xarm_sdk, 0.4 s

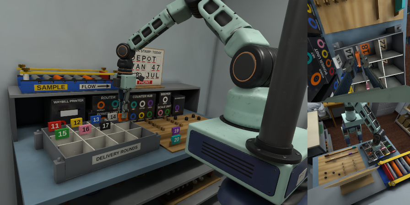R 563 75 903, -1 0 -100, -100 -6 1, 11. Base. Camera -196 522 1171, 75 -62 -23, -62 -78 9
arm.set_servo_cartesian([563.3, 75.1, 903.1, 179.5, 0.1, -86.4])
arm.set_gripper_position(66)
base.move(0.0, 0.0, 0.0)

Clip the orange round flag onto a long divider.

arm.set_servo_cartesian([562.9, 74.8, 899.2, 179.6, 0.1, -86.4])
arm.set_gripper_position(0)
